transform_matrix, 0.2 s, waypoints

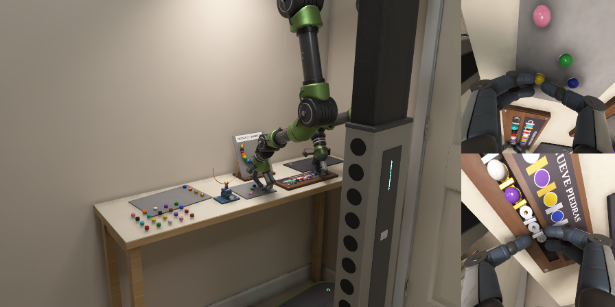R 251 -148 814, 0 -2 -100, 88 -47 1, 19, tips 0 -18 129, 12 18 131, -12 17 130. L 311 155 811, -5 -13 -99, 100 2 -5, 7, tips 0 12 129, 12 -12 131, -12 -12 130. Base. Camera -921 1343 1487, 74 -61 -29, -63 -77 -1
right matrix: 0.467 0.884 -0.003 0.251 0.884 -0.467 -0.019 -0.148 -0.018 0.006 -1.000 0.814; gripper: 0.019; thumb: 0.000 -0.018 0.129; index: 0.012 0.018 0.131; middle: -0.012 0.017 0.130
left matrix: -0.028 0.998 -0.050 0.311 0.991 0.021 -0.131 0.155 -0.130 -0.053 -0.990 0.811; gripper: 0.007; thumb: 0.000 0.012 0.129; index: 0.012 -0.012 0.131; middle: -0.012 -0.012 0.130
base: 0.000 0.000 0.000

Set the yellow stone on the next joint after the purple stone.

left matrix: -0.028 0.998 -0.050 0.311 0.991 0.021 -0.131 0.155 -0.130 -0.054 -0.990 0.811; gripper: 0.004; thumb: 0.000 0.011 0.128; index: 0.012 -0.011 0.130; middle: -0.012 -0.009 0.129
